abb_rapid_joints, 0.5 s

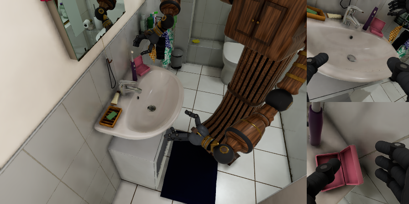R joints -39 89 127 6 -55 153, 479 -492 171, 68 -32 -66, 4 -89 46, 50, tips 0 -34 145, 23 33 146, 0 33 146, -23 33 146. L joints 25 5 57 88 -87 15, 600 56 111, 8 -99 -13, -91 -13 38, 85, tips 0 53 145, 23 -98 133, 0 -51 147, -23 -98 133. Torso joints 912. Camera 970 403 818, -36 -55 -75, -82 57 -3
T_ROB_R: MoveAbsJ [-38.9,89.4,126.6,6.1,-55.4,153.1], vmax, fine, tool0;
T_ROB_R: g_MoveTo 49.5;
T_ROB_R: Set_thumb [0.0,-34.5,144.9];
T_ROB_R: Set_index [23.0,32.7,146.5];
T_ROB_R: Set_middle [0.0,32.8,146.5];
T_ROB_R: Set_ring [-23.0,32.8,146.5];
T_ROB_L: MoveAbsJ [24.6,5.0,57.2,87.6,-86.9,15.0], vmax, fine, tool0;
T_ROB_L: g_MoveTo 85.4;
T_ROB_L: Set_thumb [0.0,52.5,144.9];
T_ROB_L: Set_index [23.0,-98.2,133.0];
T_ROB_L: Set_middle [0.0,-50.6,146.8];
T_ROB_L: Set_ring [-23.0,-98.2,133.0];
Set_torso [912.1];

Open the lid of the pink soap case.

T_ROB_R: MoveAbsJ [-32.6,73.6,119.6,11.6,-49.2,141.0], vmax, fine, tool0;
T_ROB_R: g_MoveTo 49.8;
T_ROB_R: Set_thumb [0.0,-34.7,145.0];
T_ROB_R: Set_index [23.0,33.5,146.6];
T_ROB_R: Set_middle [0.0,33.5,146.6];
T_ROB_R: Set_ring [-23.0,33.5,146.6];
T_ROB_L: MoveAbsJ [24.9,4.1,55.8,87.7,-87.2,15.4], vmax, fine, tool0;
T_ROB_L: g_MoveTo 86.3;
T_ROB_L: Set_thumb [0.0,52.8,144.9];
T_ROB_L: Set_index [23.0,-102.7,128.6];
T_ROB_L: Set_middle [0.0,-50.7,146.7];
T_ROB_L: Set_ring [-23.0,-102.7,128.6];
Set_torso [913.3];
